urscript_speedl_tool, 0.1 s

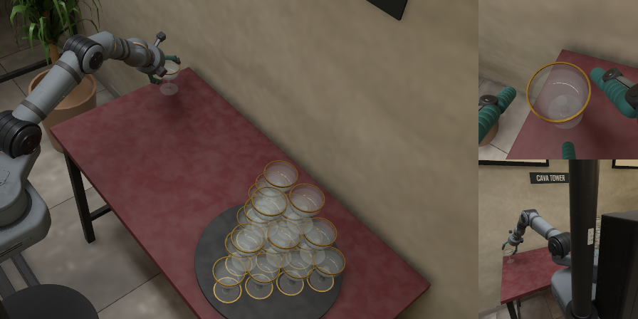R -181 1275 1573, 22 71 67, 93 -36 8, 98. Base. Camera 1416, 6 75 66, 100 -8 0

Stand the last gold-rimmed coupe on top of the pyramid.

speedl(in_tool([0.004, 0.002, 0.135, 0.00, 0.00, 0.00]), a=5)
rq_move(51)
set_base([0.000, 0.000, 0.00])
